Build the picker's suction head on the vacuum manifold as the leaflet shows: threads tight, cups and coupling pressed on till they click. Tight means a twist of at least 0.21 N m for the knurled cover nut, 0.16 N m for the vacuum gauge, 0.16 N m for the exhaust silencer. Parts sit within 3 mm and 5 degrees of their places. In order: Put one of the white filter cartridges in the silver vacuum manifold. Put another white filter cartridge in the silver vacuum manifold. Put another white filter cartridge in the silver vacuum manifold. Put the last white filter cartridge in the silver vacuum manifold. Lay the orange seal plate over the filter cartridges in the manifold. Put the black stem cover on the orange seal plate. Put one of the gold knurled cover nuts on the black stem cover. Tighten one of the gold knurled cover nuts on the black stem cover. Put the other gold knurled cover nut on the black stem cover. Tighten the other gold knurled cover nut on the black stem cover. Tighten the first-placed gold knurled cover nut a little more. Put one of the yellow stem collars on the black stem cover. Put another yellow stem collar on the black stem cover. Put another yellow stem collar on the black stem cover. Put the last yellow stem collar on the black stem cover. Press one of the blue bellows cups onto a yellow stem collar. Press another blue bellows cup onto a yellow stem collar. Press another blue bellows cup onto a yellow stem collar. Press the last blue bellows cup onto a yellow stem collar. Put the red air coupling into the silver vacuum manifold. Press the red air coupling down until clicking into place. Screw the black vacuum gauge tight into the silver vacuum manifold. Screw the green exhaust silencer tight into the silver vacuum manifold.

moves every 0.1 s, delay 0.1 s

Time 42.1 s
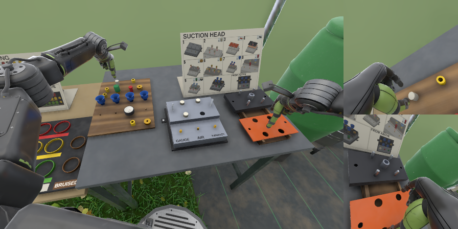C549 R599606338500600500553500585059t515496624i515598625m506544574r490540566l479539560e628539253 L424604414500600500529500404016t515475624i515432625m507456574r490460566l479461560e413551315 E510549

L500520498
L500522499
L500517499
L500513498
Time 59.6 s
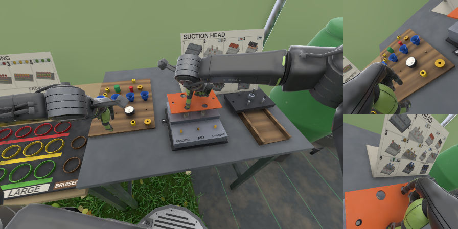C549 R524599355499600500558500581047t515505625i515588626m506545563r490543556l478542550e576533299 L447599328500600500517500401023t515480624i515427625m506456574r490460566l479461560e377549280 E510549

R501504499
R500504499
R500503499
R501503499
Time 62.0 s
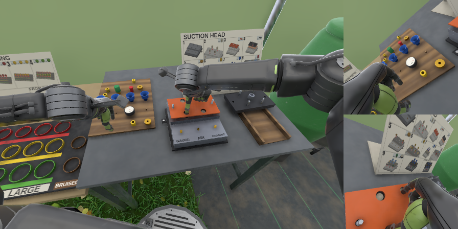C549 R524606355499600500558500581053t515501625i515592626m506545563r490543556l478542550e576536299 L447599328500600500517500401023t515480624i515427625m506456574r490460566l479461560e377549280 E510549

Rt500499500i500502500m500499505r500500503l500498504
Rt500499500i500502500m500498507r500499504l500499503
R501495499t500499500i500502500m500498507r500498507l501498505
R501488498t500499500m500500506r500499504
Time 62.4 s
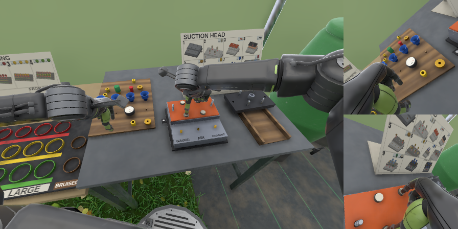C549 R524606355499600500558500581055t515499625i515595626m506543568r490542559l478540553e576536299 L447599328500600500517500401023t515480624i515427625m506456574r490460566l479461560e377549280 E510549

R501482498m500500504r500501503l500500502
R500479498m500500503r500500502l500500502
R500482499
Rr500500502l500500502
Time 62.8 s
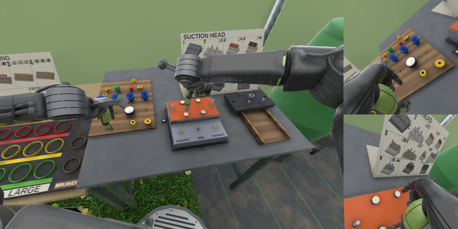C549 R524598354499600501558500581056t515498625i515596626m506543574r490541564l478540557e576533298 L447599328500600500517500401023t515480624i515427625m506456574r490460566l479461560e377549280 E510549

R501498499r500500502l500500502
Rr500499501
Rr500499501
Ri501501500m500500501
Rt500497500i503503500m499501512
Rt500494499i505507499m499511532
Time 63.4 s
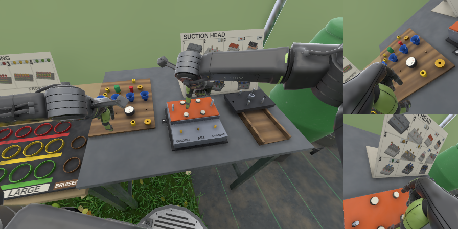C549 R524597354499600500558500581056t515498625i515596626m506543574r490540566l478539559e576532298 L447599328500600500517500401023t515480624i515427625m506456574r490460566l479461560e377549280 E510549

Rt500492499i507508499m499539546
Rt500493499i506507499m501559536
Rm501544516
Rm501525502
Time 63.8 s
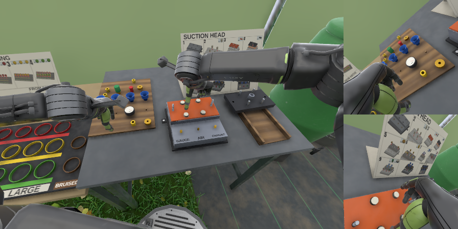C549 R524597354499600500558500581088t515490623i522605624m505579623r490540566l478539559e576532298 L447599328500600500517500401023t515480624i515427625m506456574r490460566l479461560e377549280 E510549

Rm501510500
hold
Rm500503500
R506497500t500516501i500488501m500489499
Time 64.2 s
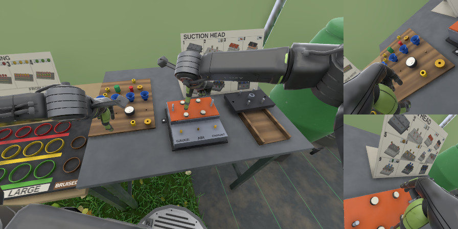C549 R524597354499600500558500581096t515488623i524606624m507605626r490540566l478539559e576532298 L447599328500600500517500401023t515480624i515427625m506456574r490460566l479461560e377549280 E510549

R514493503500499500500
R526492506500496500500t500513500i500488500m500488500
R537495509500493500500t500511500i500489500m500487501
R545498511501490500500t500514500i500488500m500488500
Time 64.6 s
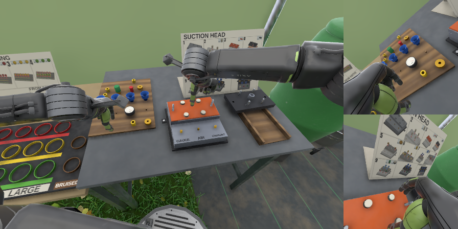C549 R530595356500600500556500583075t515504624i524593625m506594625r490540566l478539559e581531296 L447599328500600500517500401023t515480624i515427625m506456574r490460566l479461560e377549280 E510549

R548500512501488500500t500513500i500488500m500488500
R550501512500486500500t500504500i500489500m500489500
R549502512500485500500t500502500i500495500m500495500
R550502513501484500500t500498500i500499500m500499500
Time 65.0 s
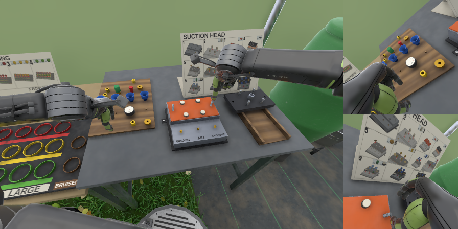C549 R550596361500600500540500592046t515517624i524578625m506578625r490540566l478539559e598533289 L446599328500600500517500401023t515480624i515427625m506456574r490460566l479461560e377549280 E510549

R550503513501484500500t500506499i500498499m500498499r500500499
R550504513501485500500t500502500i500498500m500498500r499500500
R550504513501485500500t500506499i500496499m500496499r500500499
R547503512501487500500t500499500i500501500m500501500r500500501
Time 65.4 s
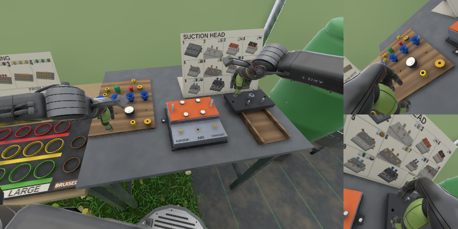C549 R571598367499600500518500598040t515520624i524575625m506575625r490540566l478539559e610538280 L446599328500600500517500401023t515480624i515427625m506456574r490460566l479461560e376549280 E510549

R544503511501490499500i500501500m500500501l501500500
R537503509501493499500i500501501m500501501
R528502507500496500500
R517501504500498500500
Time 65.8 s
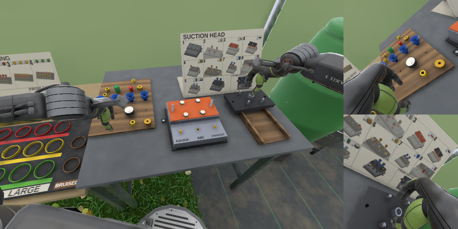C549 R590600373500600500502500600040t515519624i524575625m506575626r490540566l479539559e614543276 L446599328500600500517500401023t515480624i515427625m506456574r490460566l479461560e376549280 E510549

R507500501
hold
hold
hold
hold
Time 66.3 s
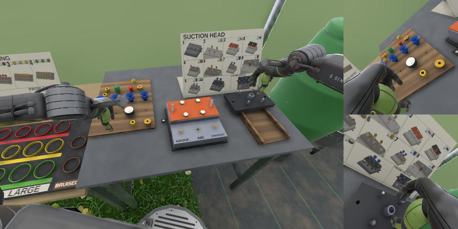C549 R595601374500600500500500600040t515519624i524574626m506575626r490540566l479539559e615544276 L446599328500600500517500401023t515480624i515427625m506456574r490460566l479461560e376549280 E510549

hold
R499499499
hold
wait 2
R500509498
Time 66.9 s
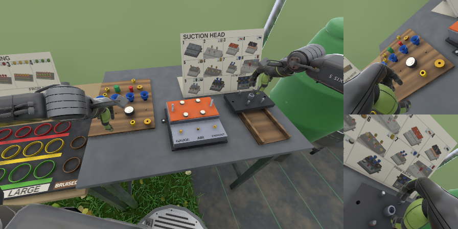C549 R595601374500600500500500600040t515519624i524574626m506575626r490540566l479539559e615544276 L446599328500600500517500401023t515480624i515427625m506456574r490460566l479461560e376549280 E510549

R501520498
R501522498e499508503
R500517499e498503503
R500513499e499504501
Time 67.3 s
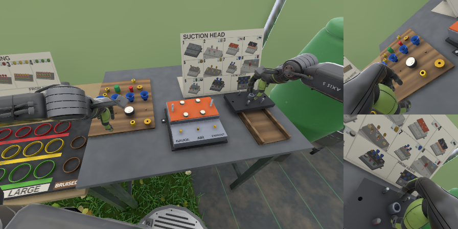C549 R595608373500600500500500600040t515519624i524574626m506575626r490540566l479539559e615546276 L446599328500600500517500401023t515480624i515427625m506456574r490460566l479461560e376549280 E510549

R500509499
R500504499
hold
hold
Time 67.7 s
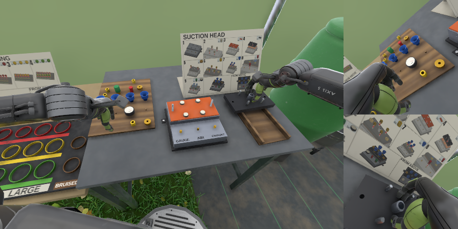C549 R595612373500600500500500600040t515519624i524574626m506575626r490540566l479539559e614548277 L446599328500600500517500401023t515480624i515427625m506456574r490460566l479461560e376549280 E510549

R500499499t500505501i500494500m500494500
hold
Rt500505500i500494500m500494500
Rt500506500i500494500m500494500
Rt500506500i500494500m500494500
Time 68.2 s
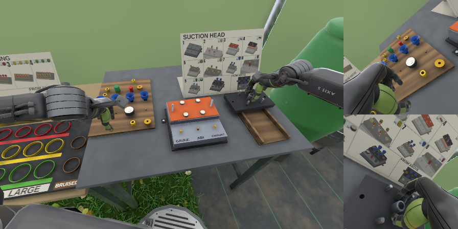C549 R595612373500600500500500600029t515524625i524568626m506568626r490540566l479539559e614548277 L446599328500600500517500401023t515480624i515427625m506456574r490460566l479461560e376549280 E510549

Rt500505500i500494500m500494500
Rt500505500i500494500m500494500
Rt500500499i500498500m500494500
Rt501511497i499494498m500495497r500500499l500500499
Rt502522493i498490496m499491495r500500497l500500497
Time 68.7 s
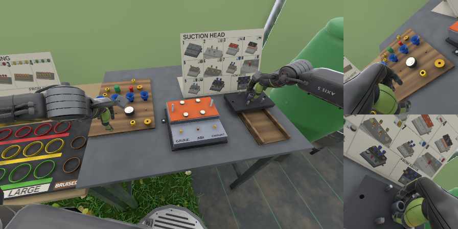C549 R595612374500600500500500600019t515528625i524562626m507561627r490540566l479539559e614548277 L446599328500600500517500401023t515480624i515427625m506456574r490460566l479461560e376549280 E510549

Rt502523492i498490496m499491495
Rt502521493r500500497l501500497
R500493499r500500497
R500485499t503521493r500500497l501501498
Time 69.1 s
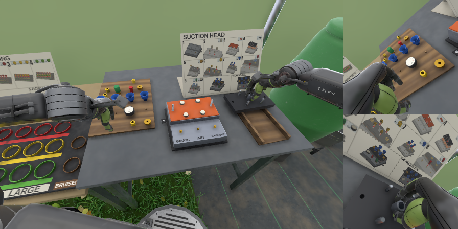C549 R595612373500600500500500600016t515530624i524561625m506561625r490540563l479539556e614548277 L446599328500600500517500401023t515480624i515427625m506456574r490460566l479461560e376549280 E510549

R495473498t503523492i498489496m500490495r500500497l500500498
R487463495t503525490i498487495m500489494r500500497l500500498
R477458492t503528489i498486495m500487494l500500498
R468460490500501500500r500501498l500501498
